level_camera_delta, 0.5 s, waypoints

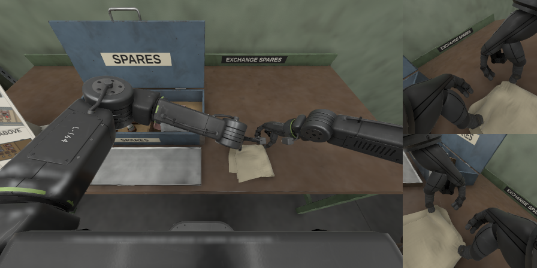R 233 495 310, -17 98 -13, -42 5 91, 33, tips 13 16 105, 20 62 105, 5 62 105, -8 34 56, -18 33 50. L 146 495 305, 25 97 -9, -14 -5 -99, 44, tips 13 -11 104, 20 -68 105, 5 -68 105, -9 -34 55, -18 -33 50. Base. Head 0 55. Camera 547, 0 82 57, 100 0 0

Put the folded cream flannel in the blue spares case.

R498539499500500500501t500500500i500500500r500500500l500500500 L505533498500500500501t500500500i500500500m500500500r500500500l500500499 B500500500
